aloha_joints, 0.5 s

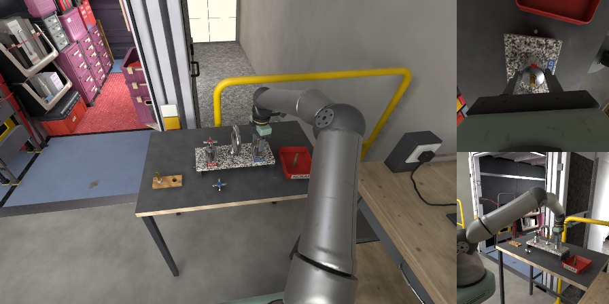R joints 30 57 42 70 -38 66 -86, 679 -89 112, 0 0 -100, -98 -17 0, 50. Torso joints 541. Base. Head -8 44. Camera 13 138 736, 71 -10 -70, -15 -99 0
[0.526, 0.997, 0.735, 1.229, -0.670, 1.154, -1.505, 0.45, 0.541, 0.000, 0.000, 0.000, -0.147, 0.770]

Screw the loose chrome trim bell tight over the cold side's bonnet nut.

[0.408, 0.932, 0.496, 1.231, -0.448, 1.085, -0.456, 0.36, 0.540, 0.000, 0.000, 0.000, -0.148, 0.770]
